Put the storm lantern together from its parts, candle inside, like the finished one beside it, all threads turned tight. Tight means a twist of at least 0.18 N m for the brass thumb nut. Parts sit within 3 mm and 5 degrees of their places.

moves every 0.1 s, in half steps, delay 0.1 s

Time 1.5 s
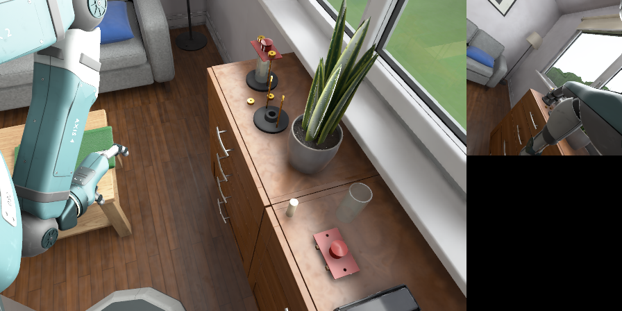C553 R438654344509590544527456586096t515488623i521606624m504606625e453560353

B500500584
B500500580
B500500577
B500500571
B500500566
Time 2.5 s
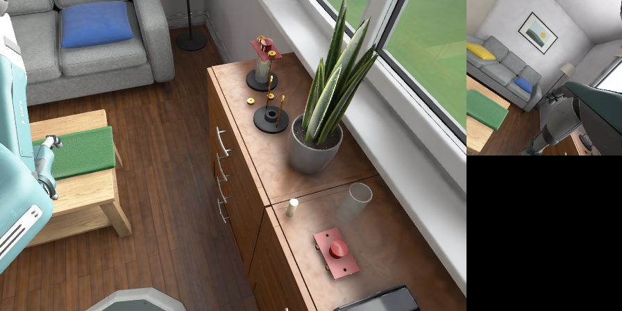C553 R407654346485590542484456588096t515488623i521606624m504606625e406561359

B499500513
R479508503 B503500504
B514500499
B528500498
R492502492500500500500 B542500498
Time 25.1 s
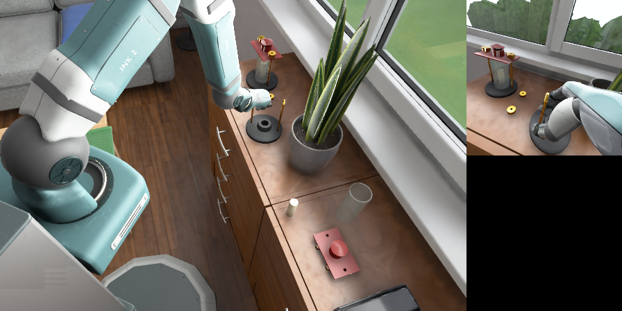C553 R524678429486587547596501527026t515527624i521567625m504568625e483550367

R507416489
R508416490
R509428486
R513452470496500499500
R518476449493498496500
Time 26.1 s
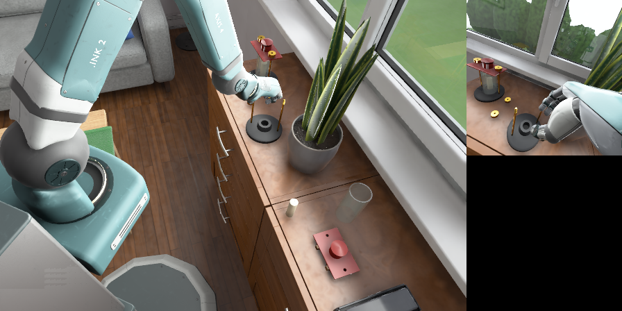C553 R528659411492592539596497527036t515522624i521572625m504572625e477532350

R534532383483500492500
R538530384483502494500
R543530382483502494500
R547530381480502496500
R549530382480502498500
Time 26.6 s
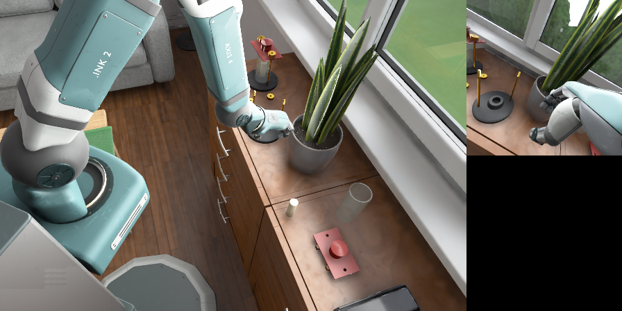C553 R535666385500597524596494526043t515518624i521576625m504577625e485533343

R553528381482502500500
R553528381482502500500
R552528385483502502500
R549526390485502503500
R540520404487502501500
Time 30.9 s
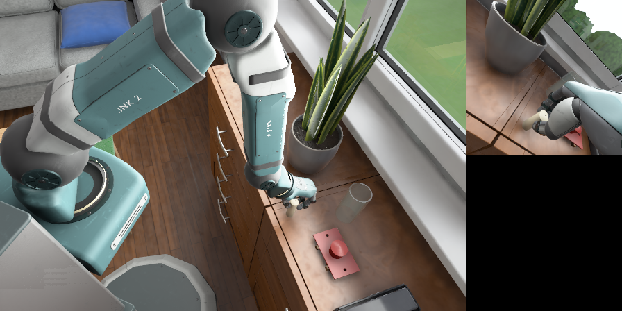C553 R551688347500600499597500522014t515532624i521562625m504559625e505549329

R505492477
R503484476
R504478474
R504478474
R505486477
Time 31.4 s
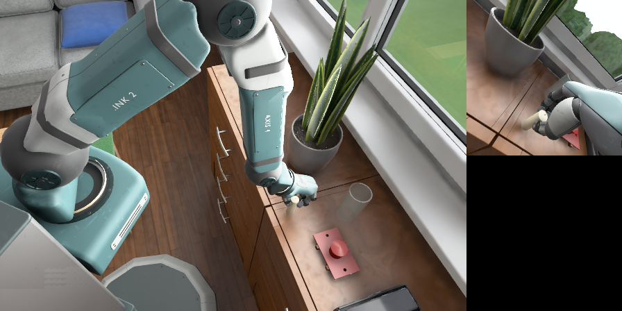C553 R551684347500600499597500522014t515531624i522562625m504558625e503546329

R505496477
Rm500498499
hold
R503500478502498500500
R497492495502494500500
R490482516502488498500
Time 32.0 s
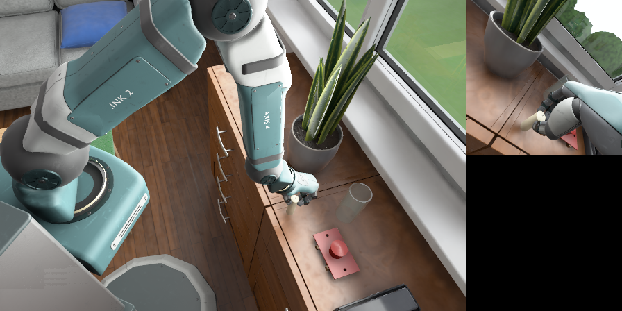C553 R551683347500600499597500523013t515531624i522562625m504557624e502544329

R479472538503482497500
R470464553503478497500
R465458564503474497500
R461454571503472497500
R463454576505474497500
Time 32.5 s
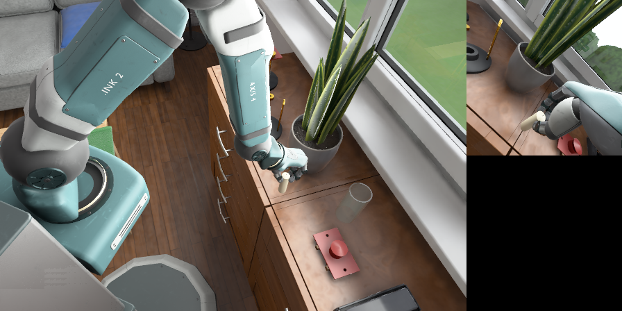C553 R544675362503600499593497537013t515531624i522562625m504557624e493538336

R466454577505474497500t503512497m500499500
R474452580505474497500
R481450584504476499500
R491450586504478501500
R499450588502482502500
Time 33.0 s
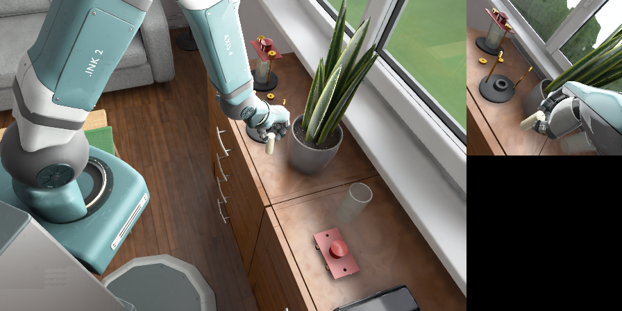C553 R535662386506600502582494557013t516532624i522563625m504558625e480530342

R507452590501484506500
R512452591501486506500
R516454585501490506500
R518456576501492504500
R515464561501494504500
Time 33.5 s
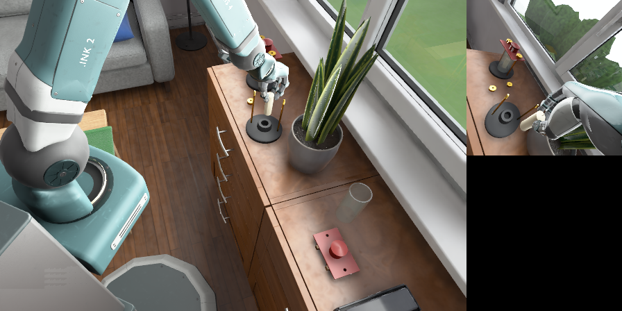C553 R535649412502600502574497567013t516532624i522563625m504558625e473528347

R511474543502494502500
R508488518
hold
R508500492
hold
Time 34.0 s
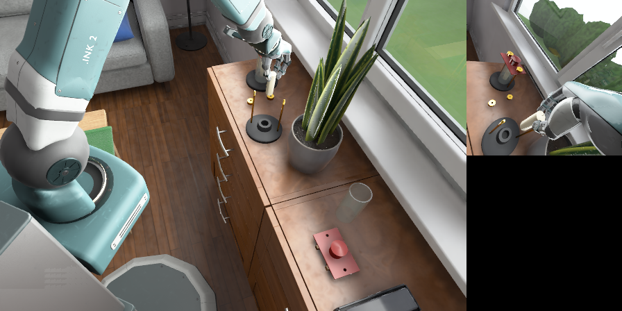C553 R536644423501600502571498570013t516532624i522563625m504558625e472529350

hold
hold
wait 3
R510520492
R513540497500498500500
R513562497
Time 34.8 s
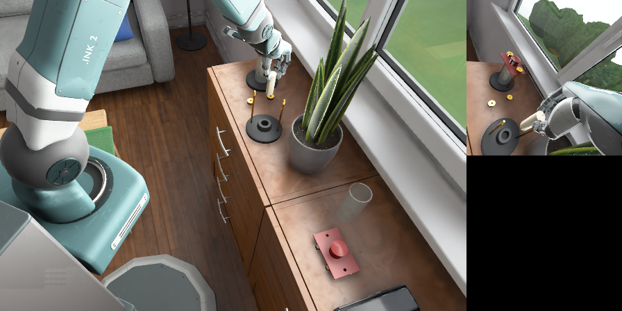C553 R536645424501600502571498570013t516532624i522563625m504558625e473530350

R512576494500498500500
R508584490i499490497
R507584489
R507582489
R507576489
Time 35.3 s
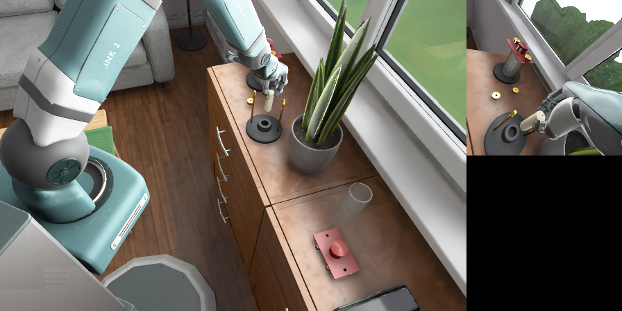C553 R537664425501600502571498571013t516532624i522563625m504558625e481540359

R507562489
R507546489
R507530489
R507522489
R506518491
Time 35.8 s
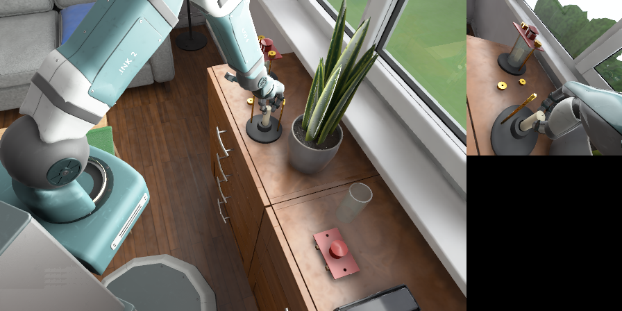C553 R537678424501600502571498571013t516532624i522563625m504558625e486550364

R506520491
R508518490
R508516490
R507510489
hold
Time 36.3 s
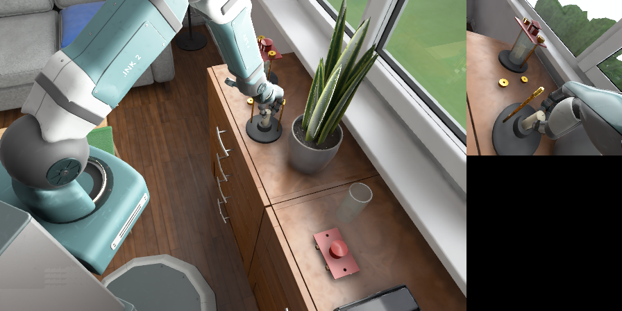C553 R538682425501600502571498571013t516532624i522563625m504557625e488553365

hold
hold
R508500490
R508494490
R508494490
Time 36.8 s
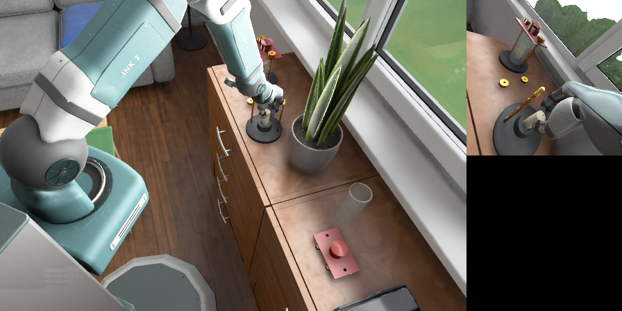C553 R537682425501600502571498571013t516532624i522563625m504557625e487553365

hold
hold
hold
Rt501512496i499489496m500499500
hold
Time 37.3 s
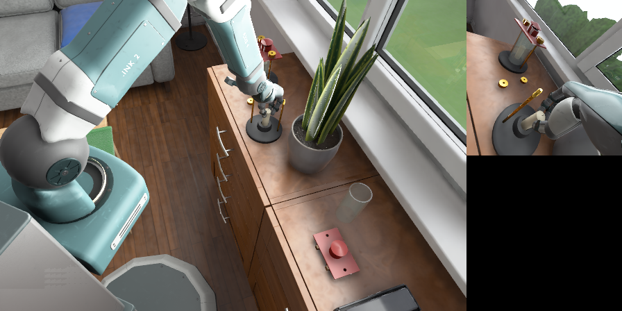C553 R537681425501600502571498571013t516532624i522563625m504558625e487552365

hold
hold
hold
R506500491498494498500
R506498493499490494500
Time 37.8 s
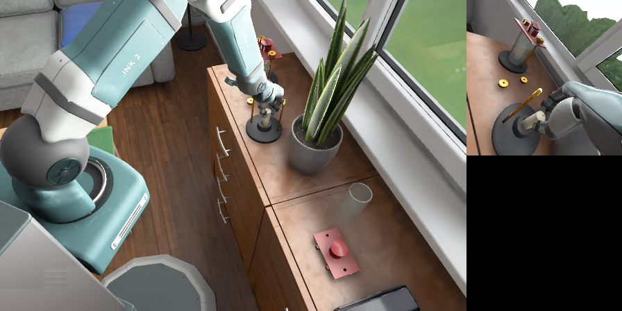C553 R537681424501600502571498571013t516532624i522563625m504558625e487552365

R506486491
R506478491500496498500
R508488490
R507506489
R506518491
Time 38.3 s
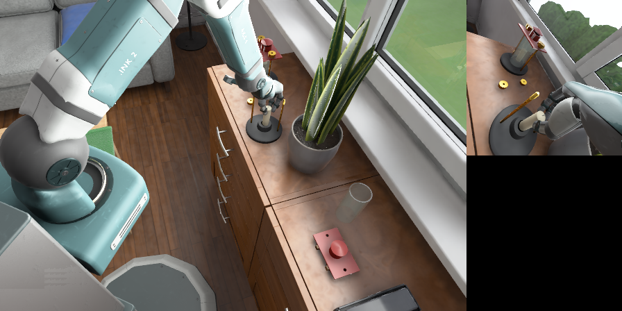C553 R537679425505600501567497574013t516532624i522563625m504558625e486550364

R508520492
R508520490
R507516489
R507512489
hold
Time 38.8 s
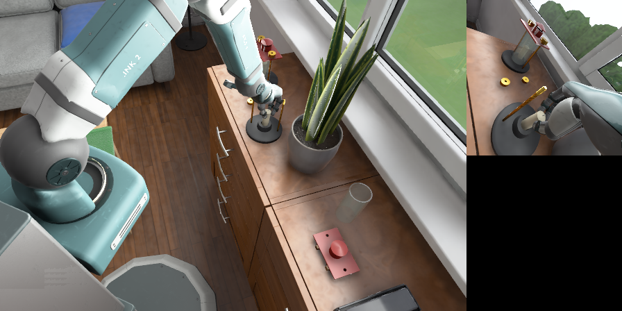C553 R537682425505600501567496574013t515532624i522562625m504558625e487553366

hold
R508500490
R508494490
R508494490
hold
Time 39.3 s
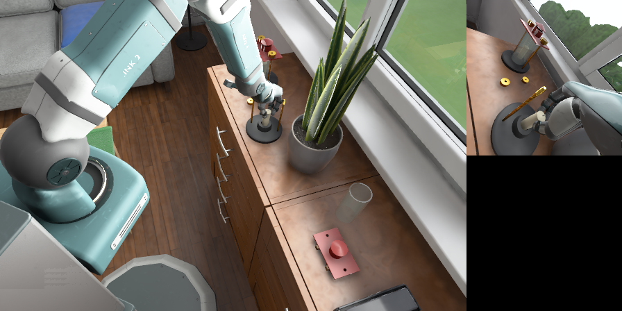C553 R538682425504600500567497574013t515532624i522562625m504558625e487552365

hold
R506500491
hold
hold
hold
hold
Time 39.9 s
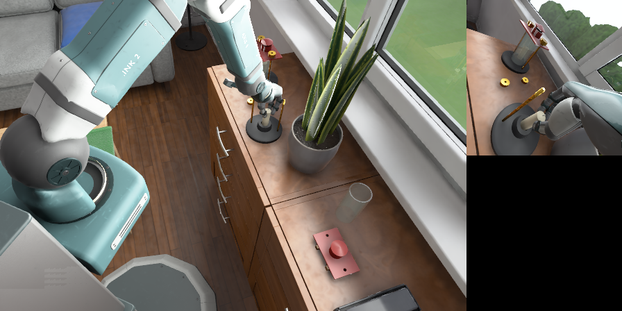C553 R537681425504600501567497574013t515532624i522562625m504558625e487552365

hold
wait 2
R506500491500496498500
R506496491501494494500
R508484492
R508478492500498498500
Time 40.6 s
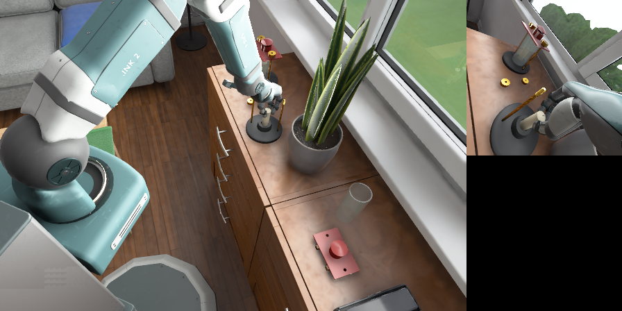C553 R537681425507600501565495575013t515532624i522562625m504558625e487552365

R507488489500498500500
R507508489t503512497
R506520491
R508522492
R508518490
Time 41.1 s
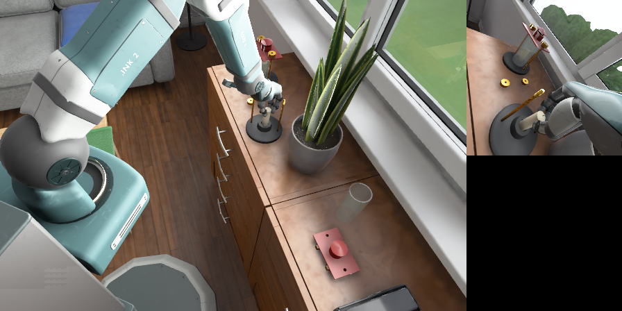C553 R537681425507600500565495576014t516531624i522562625m504558625e486551365

R508516490
hold
hold
hold
R508500490
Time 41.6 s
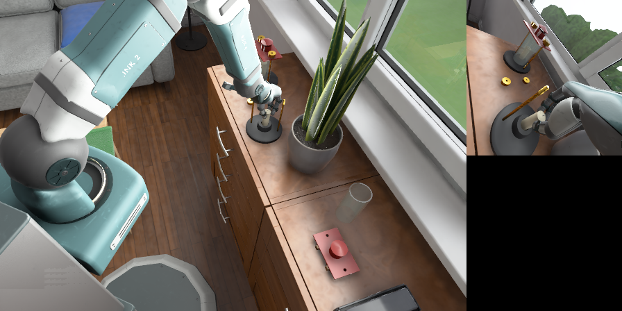C553 R537682425507600501565495576013t516531624i522562625m504558625e487553366

R507492489
hold
hold
hold
R508500492
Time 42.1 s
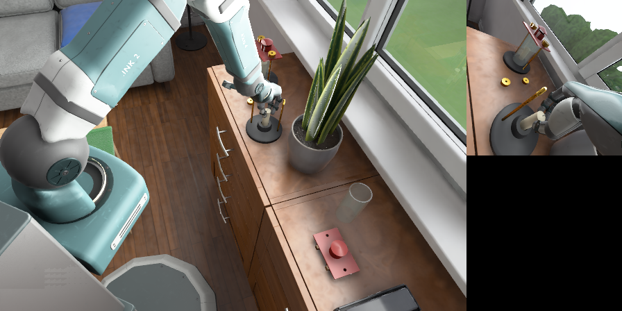C553 R537681425507600500565495576014t516531624i522562625m504558625e487552365

hold
hold
hold
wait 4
R507506489
R507512489
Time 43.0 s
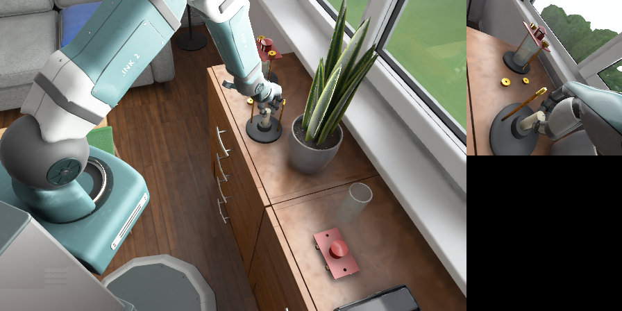C553 R537681425507600500565495576014t516531624i522562625m504558625e487552365

hold
R508504492
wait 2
Rt501509498i499492498
Rt500503499i500497499
Rt500499500i500501500m500501500
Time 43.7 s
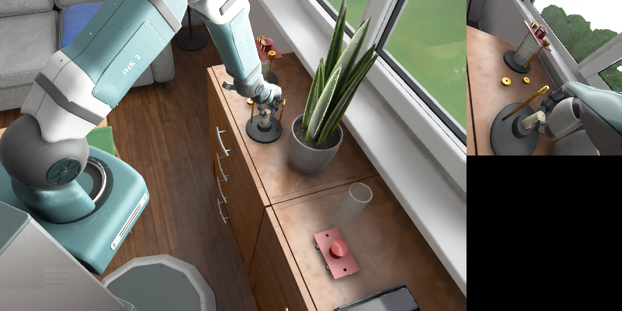C553 R537682425507600500565495576014t516531624i522562625m504558625e487553366

Rt500497500i500503500m500504500
Rt500495500i500505500m500506500
Rt500490500i500511500m500515500
Rt500492500i500507500m500512500
Rt500496500m500508500
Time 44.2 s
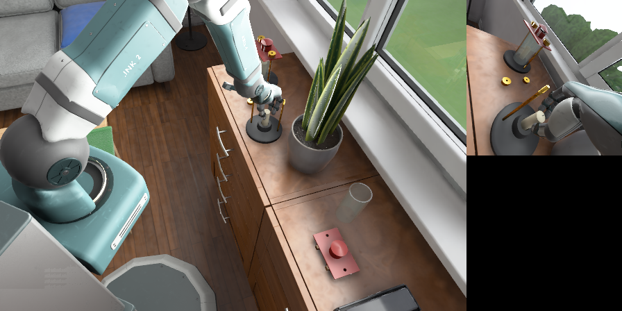C553 R537683425507600500565495576026t516525624i522568625m504564625e487553366

hold
hold
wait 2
R507478489
R505456489t500494500i499506500m500506500
R495444478503498497500t500482500i499518500m500518500
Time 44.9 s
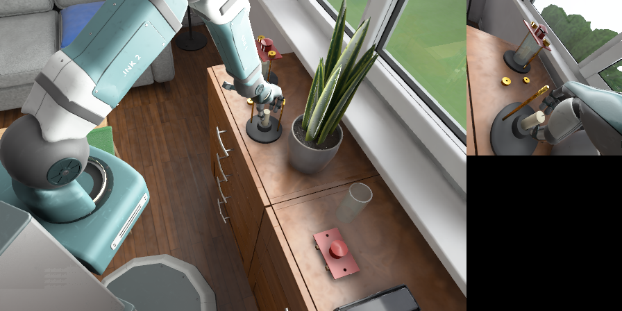C553 R537681425507600500565495576036t516521624i522572625m504572625e487552365

R482450463506496493500t500479500i500521500m500520500
R469464438507496489500m500516500
R466478413509500488500
R481486391511508488500
R504488380510516490500
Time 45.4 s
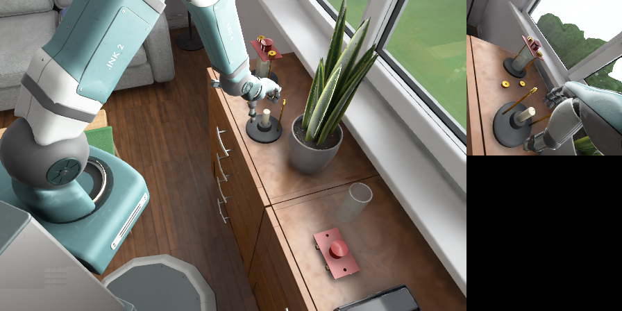C553 R531670415515599505563486576079t515500624i521594625m504594626e481540358

R525488379510522494500
R539488380509526498500
R549486380506530501500
R558486380505530503500
R564484389503528505500
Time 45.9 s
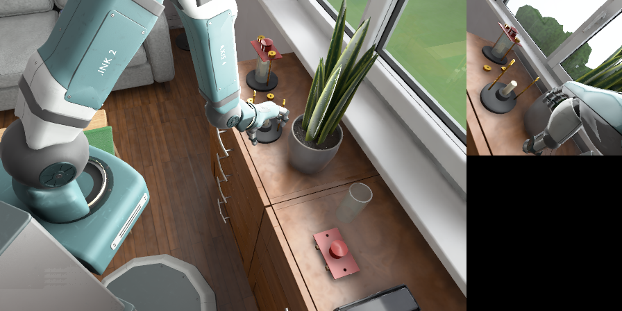C553 R534666388522597509576477560080t515499624i521594625m504595626e484535347

R548490423502518502500
R526498457
hold
hold
hold
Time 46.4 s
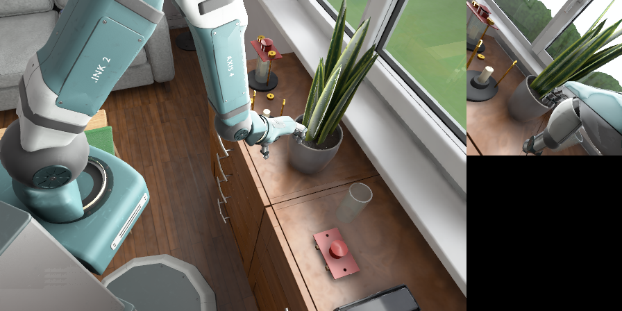C553 R541664376521597507584478549080t515499624i521594625m504595626e486533340

R524500458502506502500
R539500437502512502500
R561498421501518504500
R582498416501520506500
R603494423500520510500
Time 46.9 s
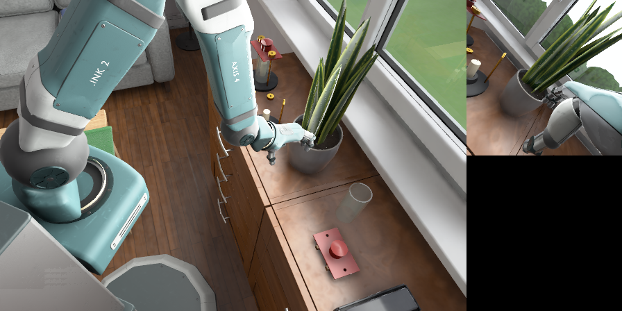C553 R547663369520598506588479542080t515499624i521594625m504595626e488533336

R614492431499518512500
R620490433497516514500
R618492432497514514500
R612500431499514514500
R603508433501512515500
